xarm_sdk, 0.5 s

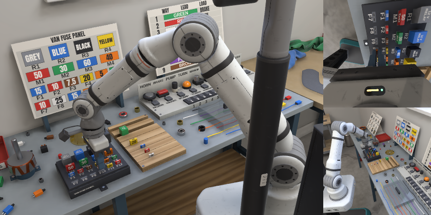R 291 490 67, -1 -1 -100, 94 34 -1, 4. Camera -521 417 725, 85 -14 -50, -20 -98 -5
arm.set_servo_cartesian([291.1, 489.8, 66.5, -179.4, 0.2, 109.9])
arm.set_gripper_position(33)

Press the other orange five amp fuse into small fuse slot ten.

arm.set_servo_cartesian([291.7, 490.1, 57.9, -179.5, 0.2, 109.9])
arm.set_gripper_position(2)
